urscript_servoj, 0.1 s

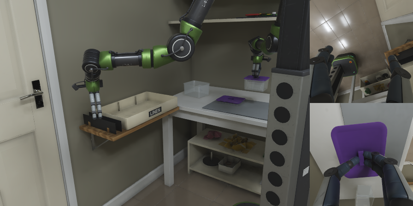R joints 38 7 84 -26 -60 -136, 438 -552 213, 0 0 -100, -26 96 0, 8, tips 0 -13 143, 12 12 146, -12 12 146. L joints 55 21 68 40 -77 103, 449 624 235, 2 1 -100, 96 -29 2, 126, tips 0 75 145, 12 -74 147, -12 -74 147. Torso joints 842. Base. Camera -596 1038 598, 78 -55 -30, -59 -81 -4
servoj([0.6624, 0.1271, 1.4639, -0.4611, -1.0439, -2.3766]) # right
rq_move(239) # right
set_thumb([0.000, -0.013, 0.143]) # right
set_index([0.012, 0.012, 0.146]) # right
set_middle([-0.012, 0.012, 0.146]) # right
servoj([0.9588, 0.3696, 1.1943, 0.6901, -1.3427, 1.7981]) # left
rq_move(0) # left
set_thumb([0.000, 0.075, 0.145]) # left
set_index([0.012, -0.074, 0.147]) # left
set_middle([-0.012, -0.074, 0.147]) # left
set_torso([0.842])
set_base([0.000, 0.000, 0.0000])

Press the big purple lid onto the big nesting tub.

servoj([0.6626, 0.1258, 1.4871, -0.4544, -1.0656, -2.3894]) # right
rq_move(255) # right
set_thumb([0.000, -0.003, 0.139]) # right
set_index([0.012, 0.004, 0.142]) # right
set_middle([-0.012, 0.004, 0.142]) # right
servoj([0.9597, 0.3693, 1.1937, 0.6907, -1.3427, 1.7967]) # left
set_base([0.000, 0.000, 0.0001])
